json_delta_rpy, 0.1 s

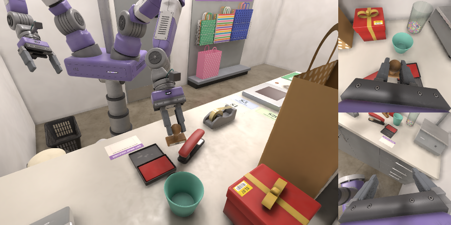R 380 -60 1134, 41 61 -68, 91 -18 38, 94. L 540 489 1043, 60 39 -70, 47 -88 -9, 30. Camera 951 550 1366, -83 -17 -54, -20 98 1

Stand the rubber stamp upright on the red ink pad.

{"right": {"position": {"x": 0.0, "y": -0.1, "z": 0.0}}, "left": {"position": {"x": 8.8, "y": -10.8, "z": -1.4}, "rotation": {"roll": 0.6, "pitch": -2.2, "yaw": 3.1}, "grip": 0.22}}
